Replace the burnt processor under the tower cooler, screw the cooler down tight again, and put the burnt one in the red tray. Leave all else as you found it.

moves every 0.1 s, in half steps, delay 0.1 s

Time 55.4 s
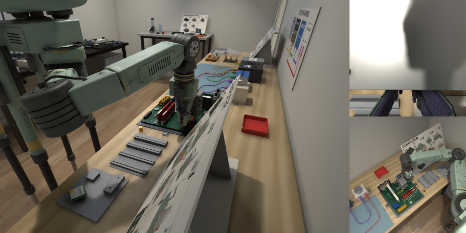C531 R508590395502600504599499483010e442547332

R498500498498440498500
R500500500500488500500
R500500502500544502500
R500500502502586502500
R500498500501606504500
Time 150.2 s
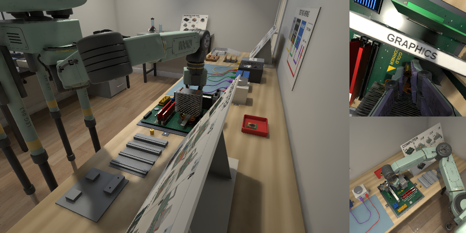C531 R518591420498600496599502489010e464527352

R500498500498532498500e500500500
R500498500498522498500e504512499
R500498500498518498500e505516497
R500498500498516498500
R502498500498514498500e502504500
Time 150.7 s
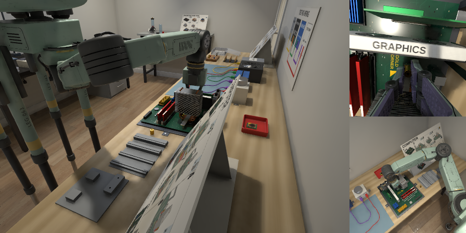C531 R518591420498600496596501471010e464529352

R500498500498516498500
R500498500498516498500
R500498500498516498500
R500500500500498500500
hold
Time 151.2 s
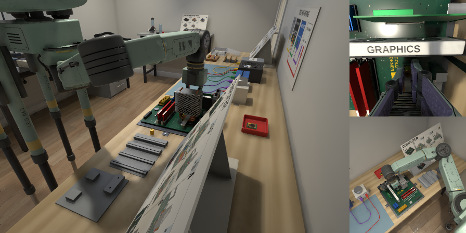C531 R518591421498600496593500462010e464530352

hold
hold
hold
R500500500498528500500
R500498500498552498500
R500498500498542498500
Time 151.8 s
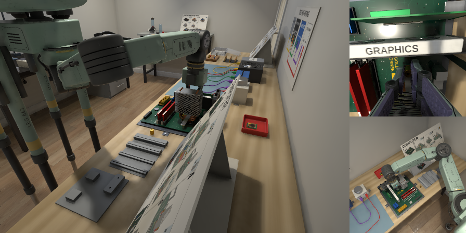C531 R518591421498600496583499444010e464528352

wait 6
R500496500
hold
hold
R500496500498500500514
hold
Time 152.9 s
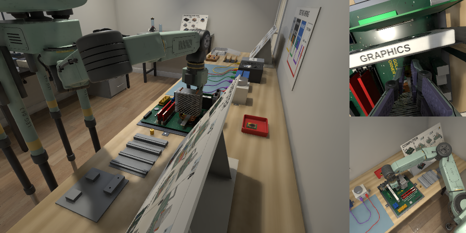C531 R518591421498600496581499442010e464528352

hold
R500500500
hold
hold
R500490500500500500476
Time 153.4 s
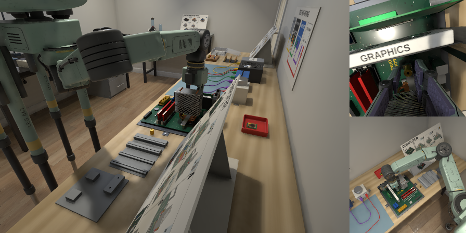C531 R518590420498600495581499442024e464527353

R500474502
R501448504e502498502
R501422504e505500505
R501408504e502482512
R501402504
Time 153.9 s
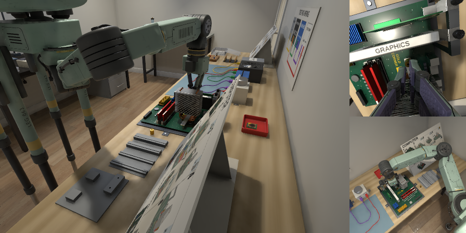C531 R519574421498600495581499442000e464525354

R494418497500500500526
R480442485500498500500
R458472466502494500500
R439490449502492500500
R424500437502490500500
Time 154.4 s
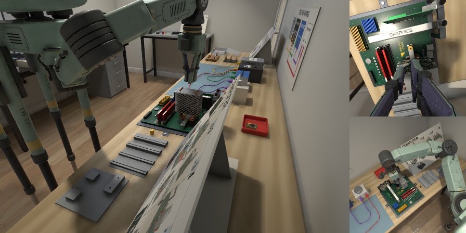C531 R510561415499600496583499445019e455520349

R419502434502488502500
R420518434502488502500
R430542441502488500500
R437564449502488500500e420540452
R446578456502488502500e419532460
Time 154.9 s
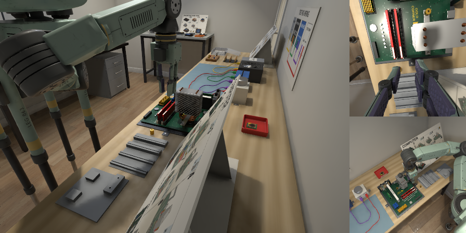C531 R489571397500600498589499455026e433529333

R451586461502488502500e428542466
R457584464502488500500
R467568473502492500500
R482550487500494500500
R493532495500496500500
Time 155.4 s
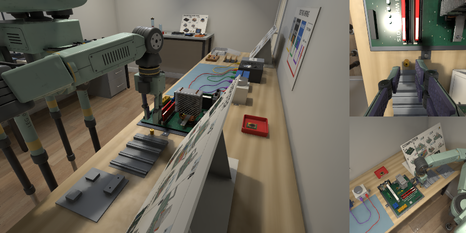C531 R480588391500600500593500463026e418541327

hold
hold
hold
R500510500
R500522500
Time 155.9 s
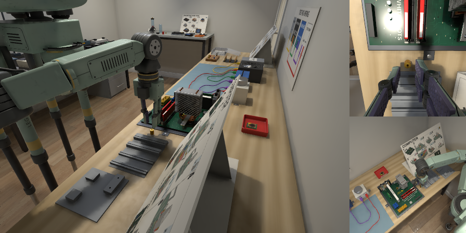C531 R480591390500600500593500463026e418542326

R500532502
R500536502
R500530500
R500522498
R500512500
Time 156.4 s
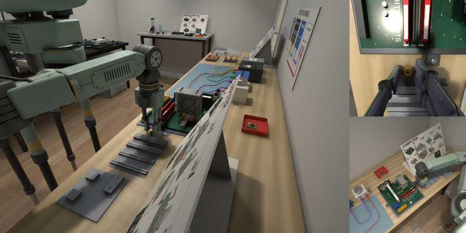C531 R480599390500600500593500463026e418546326

hold
hold
R500500500500500500481
hold
hold
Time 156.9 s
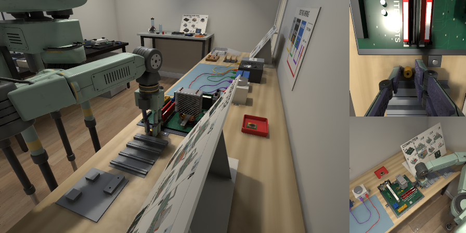C531 R480599391500600500593500463014e418546326

hold
hold
hold
R500500500500500500496
hold
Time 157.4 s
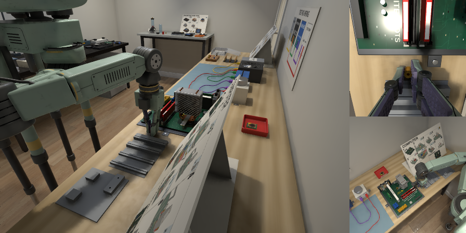C531 R480599391500600500593500463010e418546326

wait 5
R500502500
hold
hold
R500484500
R500466500
R502446500500494500500
R510436501500486500500
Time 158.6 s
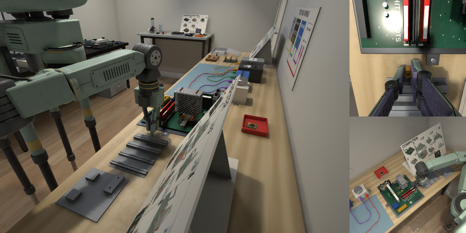C531 R480592391500600500594500465010e418543326

R535448507500480502500
R565468511500476502500e560462521
R587484514500474500500e569458528
R597490516500474498500e577474529
R587498516500478498500
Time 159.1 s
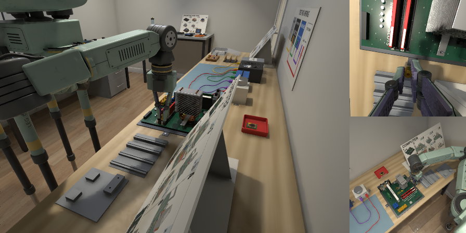C531 R495584393499600500599501484010e434535332

R571506512500482498500
R544518506500488498500
R518526503
R504518501
R500506500
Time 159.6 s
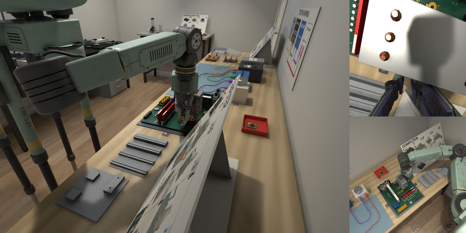C531 R508587395499600500600501495010e442537335

hold
hold
R500502500
R500506500
R500510500
R500510500
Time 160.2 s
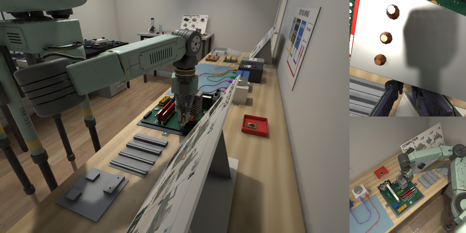C531 R508589395500600500600500495010e442538334

R500510500
R498508500
R498506500
hold
hold
